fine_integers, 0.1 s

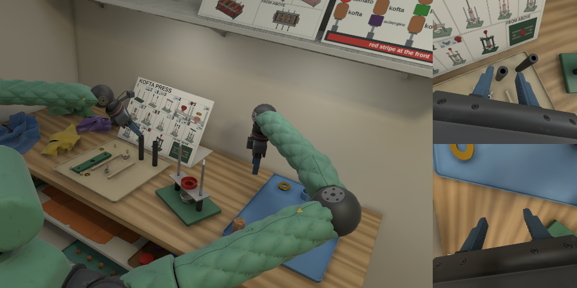R 766 -521 130, -1 0 -100, -100 -5 1, 65. L 862 -27 147, 34 -54 -77, -85 -53 0, 40. Base. Camera -399 -463 843, 87 7 -48, 14 -98 11
76625,-52071,13016,22742,-21631,-90,6484,86224,-2731,14698,23407,-12981,8508,4000,0,0,0

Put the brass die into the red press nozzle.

78861,-56437,10672,22667,-21713,-87,6484,86227,-2718,14737,23402,-12978,8510,4000,0,3,3
